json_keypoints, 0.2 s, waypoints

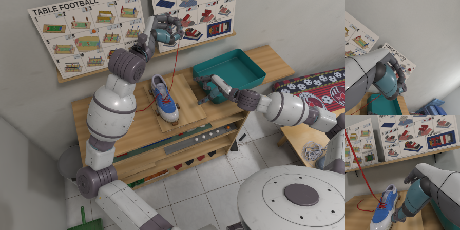R 778 -111 976, 38 70 -60, 92 -20 34, 72, tips 22 -5 153, 22 121 155, 8 55 93. L 773 1 1368, 2 -98 -18, -99 0 -12, 0, tips 25 -50 133, 29 -65 135, 9 -56 79. Base. Camera 176 271 1826, 51 -20 -84, -37 -93 0
{"right": {"points": [732.3, -195.2, 1048.2, 735.9, -101.3, 960.4, 820.4, -120.2, 992.1], "thumb": [21.9, -5.0, 153.3], "index": [21.7, 120.6, 155.5], "middle": [8.4, 54.6, 92.6]}, "left": {"points": [770.9, 119.2, 1388.8, 763.5, 1.1, 1366.5, 783.3, 1.1, 1368.9], "thumb": [24.7, -50.1, 133.2], "index": [28.6, -65.2, 135.1], "middle": [8.9, -55.8, 78.6]}, "base": [0.0, 0.0, 0.000]}

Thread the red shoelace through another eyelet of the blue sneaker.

{"right": {"points": [756.1, -220.8, 1063.9, 739.4, -126.1, 983.6, 809.1, -126.7, 1000.5], "thumb": [21.9, 11.7, 152.9], "index": [21.7, 110.2, 154.9], "middle": [8.3, 54.6, 92.5]}, "left": {"points": [775.3, 89.8, 1358.4, 766.8, -28.6, 1338.2, 786.9, -28.6, 1339.8], "thumb": [25.2, -58.5, 128.7], "index": [29.8, -57.3, 130.7], "middle": [8.9, -55.1, 79.2]}, "base": [0.6, 0.3, 0.000]}
